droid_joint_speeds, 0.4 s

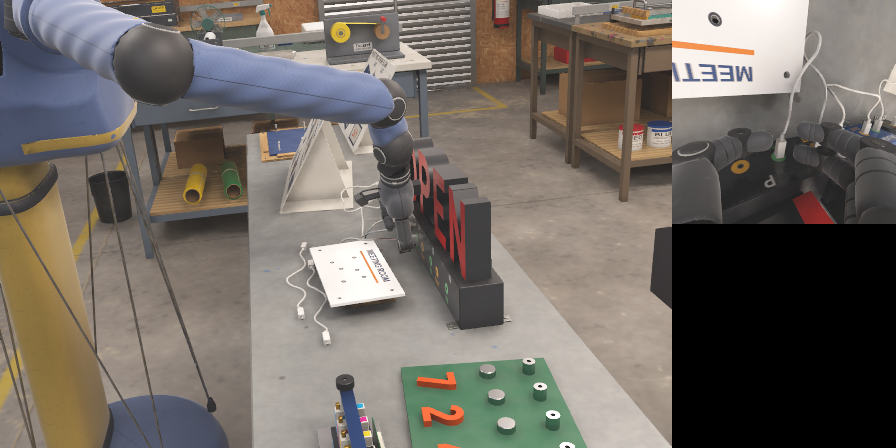R joints 78 64 -97 93 -54 15 29, 759 -415 52, 9 45 -89, -4 89 45, 24, tips 0 -24 159, 15 23 160, -15 22 160. Torso joints 852. Base. Camera 497 -1860 673, 8 93 -37, 99 -12 -8

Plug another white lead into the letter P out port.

[0.10, 0.24, 0.00, 0.72, -0.10, -0.89, 0.04, 0.84, 0.000, 0.000, 0.000, 0.000, 0.000, 0.000, 0.000, 0.000, 0.000, 0.000, 0.000, 0.000, 0.000]
